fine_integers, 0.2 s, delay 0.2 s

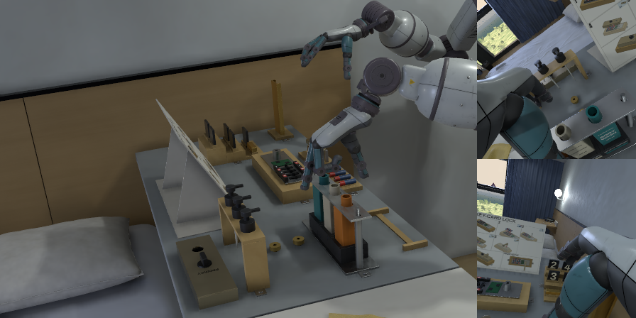R 612 -135 272, 37 40 -84, 92 0 40, 119, tips 21 -14 152, 30 130 154, 6 130 154. L 657 528 172, 0 0 -100, -96 -29 0, 85, tips 21 14 152, 22 -130 153, 8 -54 95. Camera 758 1831 737, 8 -93 -36, -99 -5 -10
61205,-13518,27247,20345,22218,8872,11900,2131,-1373,15186,2988,12965,15358,576,13030,15449,65746,52818,17184,25241,-18665,-57,8502,2113,1374,15161,2181,-12956,15279,834,-5381,9526

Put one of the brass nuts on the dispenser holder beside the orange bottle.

61208,-13523,27244,20353,22209,8871,11900,2124,-1353,15192,2996,12954,15362,572,13023,15453,66552,52880,17482,25875,-17772,-56,7403,2113,322,15362,2081,-12495,15433,830,-5379,9347
